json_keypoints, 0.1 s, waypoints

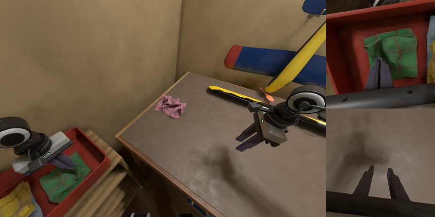R 375 -330 876, 3 14 -99, 91 -41 -2, 37. L 302 385 819, 0 1 -100, -83 56 0, 3. Base. Head 0 45. Camera 151 0 1312, 71 0 -71, 0 -100 0
{"right": {"points": [370.6, -346.2, 994.7, 348.7, -318.1, 876.6, 400.7, -341.7, 875.1]}, "left": {"points": [301.7, 383.9, 938.9, 291.9, 391.3, 819.0, 311.3, 378.0, 818.9]}, "base": [0.0, 0.0, 0.000], "head": [0.002, 0.786]}

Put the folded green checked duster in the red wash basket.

{"right": {"points": [371.1, -345.8, 994.5, 349.5, -317.8, 876.3, 401.8, -341.0, 875.1]}, "left": {"points": [301.8, 384.0, 927.7, 291.0, 392.1, 807.7, 312.5, 377.3, 807.6]}, "base": [0.0, 0.0, 0.001], "head": [0.005, 0.785]}
